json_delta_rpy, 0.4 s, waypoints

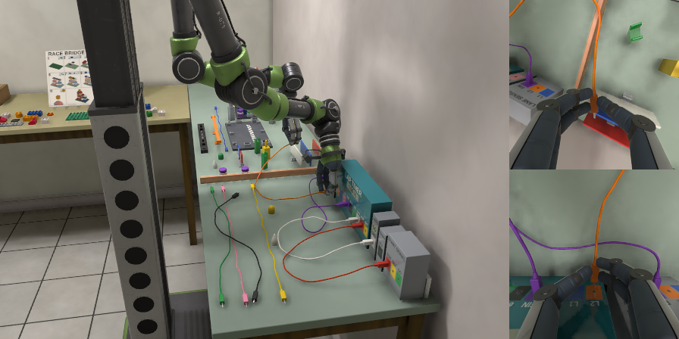R 470 -49 837, -4 5 -100, -13 99 5, 5, tips 0 -11 145, 12 11 147, -12 11 147. L 428 233 890, 12 -26 -96, -24 93 -28, 5, tips 0 12 145, 12 -10 147, -12 -11 147. Base. Camera 70 -1223 1508, 13 89 -44, 99 -16 -2

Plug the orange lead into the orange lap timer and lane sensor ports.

{"right": {"position": {"x": 12.2, "y": 0.1, "z": 2.0}, "rotation": {"roll": 0.0, "pitch": 0.0, "yaw": 0.2}, "grip": 0.00, "thumb": {"thumb_x": 0.0, "thumb_y": 7.4, "thumb_z": -3.1}, "index": {"index_x": 0.0, "index_y": -6.8, "index_z": -2.7}, "middle": {"middle_x": 0.0, "middle_y": -8.4, "middle_z": -3.4}}, "left": {"position": {"x": 0.1, "y": 0.0, "z": 0.0}, "grip": 0.00, "thumb": {"thumb_x": 0.0, "thumb_y": -8.1, "thumb_z": -3.1}, "index": {"index_x": 0.0, "index_y": 7.4, "index_z": -2.9}, "middle": {"middle_x": 0.0, "middle_y": 7.4, "middle_z": -2.9}}, "base": {"forward": -0.1, "left": -0.1, "turn_left": 0.0}}
